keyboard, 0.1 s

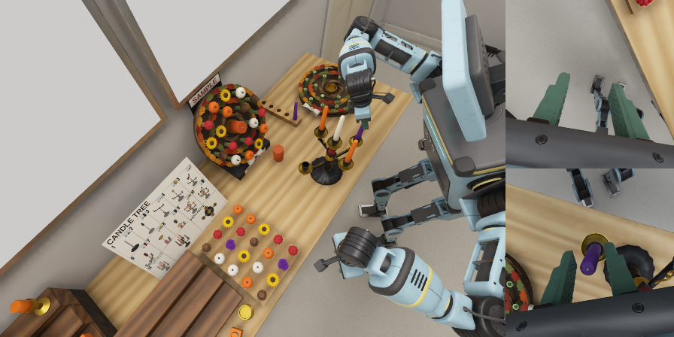R 339 830 608, 34 94 -5, -16 0 -99, 32. L 175 843 115, 0 100 0, -13 0 99, 44. Base. Camera 1113, -9 88 46, 99 11 0

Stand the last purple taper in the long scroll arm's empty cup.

R> r6
